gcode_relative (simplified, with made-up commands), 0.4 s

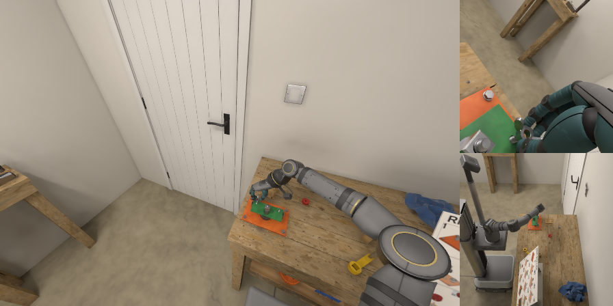R 457 244 77, 0 0 -100, -17 99 0, 10, tips 13 27 104, 20 51 105, 5 48 105. Base. Camera 20 193 644, 74 31 -60, 39 -92 0

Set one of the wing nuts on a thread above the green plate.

G91 G1 X1.1 Y0.9 Z-11.3 A0.0 B0.0 C0.0 S0.0
